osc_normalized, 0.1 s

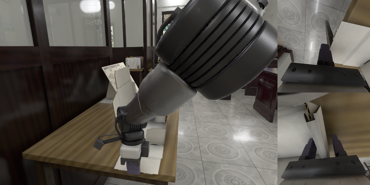R 363 -93 811, 0 0 -100, 2 -100 0, 47. L 353 327 808, 0 0 -100, 7 -100 0, 0. Base. Camera 225 758 1172, 23 -94 -26, -97 -23 -3

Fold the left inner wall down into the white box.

[0.000, 0.000, 0.000, 0.000, 0.000, 0.000, 0.00, -0.006, -0.013, -0.020, 0.000, 0.000, 0.000, 1.00, 0.000, 0.000, 0.000]
